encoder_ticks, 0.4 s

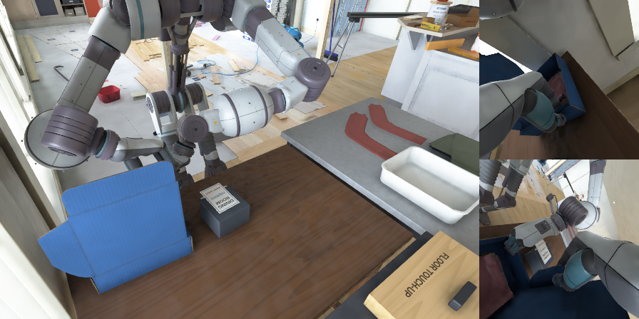R joints 31 43 8 110 94 -97 -93, 580 -351 231, 44 23 -87, -35 93 8, 2, tips 21 41 154, 24 74 155, 8 54 93. L joints 86 7 -100 103 42 -50 17, 483 -316 64, 24 1 -97, -4 100 0, 0, tips 21 -42 153, 25 -67 155, 9 -56 79. Torso joints 509. Base. Camera 1116 -518 736, -63 47 -61, 58 82 3
2405,2535,2143,3302,3120,941,987,2,21,41,154,24,74,155,8,54,93,3029,2128,914,3220,2524,1474,2236,0,21,-42,153,25,-67,155,9,-56,79,509,0,0,2048

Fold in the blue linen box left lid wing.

2387,2536,2167,3302,3109,960,1000,1,21,42,153,24,72,154,8,54,93,3027,2129,911,3217,2523,1475,2235,0,25,-51,151,27,-56,152,9,-56,78,509,0,0,2048
